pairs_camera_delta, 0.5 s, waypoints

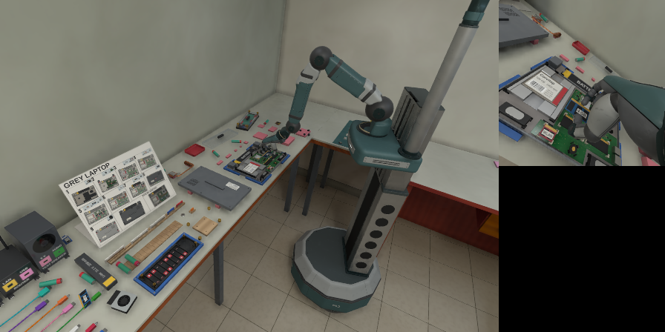R 97 -61 1574, -12 87 48, -84 -35 42, 14, tips 18 26 107, 18 65 108, 7 45 63. Base. Camera 1737, 5 -81 -58

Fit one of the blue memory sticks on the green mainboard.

position x=+10 y=+24 z=+29 rotation rx=+0.0 ry=+0.5 rz=+0.1 grip=-2 thumb thumb_x=-1 thumb_y=+1 thumb_z=-1 index index_x=+0 index_y=-3 index_z=-1 middle middle_x=+0 middle_y=+0 middle_z=+2 | base forward=+0 left=+0 turn_left=+0.0
